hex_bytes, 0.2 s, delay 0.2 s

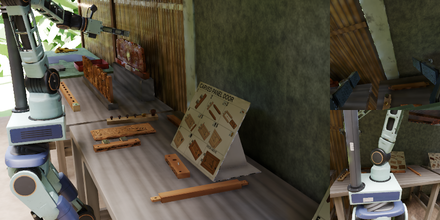R -204 225 2198, 87 29 41, 43 -1 -90, 138. Base. Camera 686, -1 26 96, 100 5 0

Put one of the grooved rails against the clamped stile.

7EE7CC84682E7CF802000800800800
